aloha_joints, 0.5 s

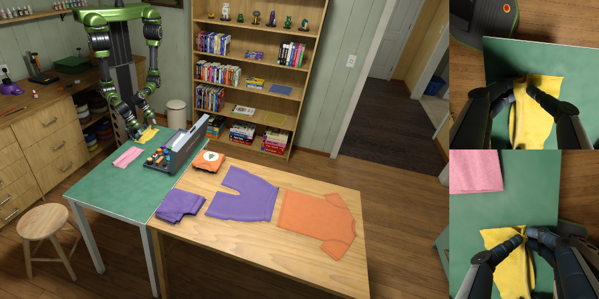R joints 18 -13 112 26 -66 140, 432 -285 817, 2 1 -100, -94 -33 -2, 4, tips 0 -11 145, 12 11 146, -12 10 146. L joints -58 8 89 -40 -87 -104, 384 -120 816, 3 1 -100, 94 33 3, 9, tips 0 12 144, 12 -15 146, -12 -12 145. Torso joints 658. Base. Camera 1856 -1167 1895, -48 66 -58, 78 62 6
[-1.008, 0.138, 1.554, -0.707, -1.514, -1.821, 0.07, 0.000, 0.012, 0.144, 0.012, -0.015, 0.146, -0.012, -0.012, 0.145, 0.306, -0.235, 1.950, 0.448, -1.144, 2.435, 0.03, 0.000, -0.011, 0.145, 0.012, 0.011, 0.146, -0.012, 0.010, 0.146, 0.658, 0.000, 0.000, 0.000]

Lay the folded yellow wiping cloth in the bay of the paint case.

[-1.006, 0.138, 1.549, -0.710, -1.507, -1.819, 0.01, 0.000, 0.007, 0.143, 0.012, -0.009, 0.145, -0.012, -0.008, 0.145, 0.307, -0.234, 1.946, 0.448, -1.142, 2.433, 0.02, 0.000, -0.008, 0.144, 0.012, 0.009, 0.145, -0.012, 0.008, 0.146, 0.658, 0.000, 0.000, 0.000]
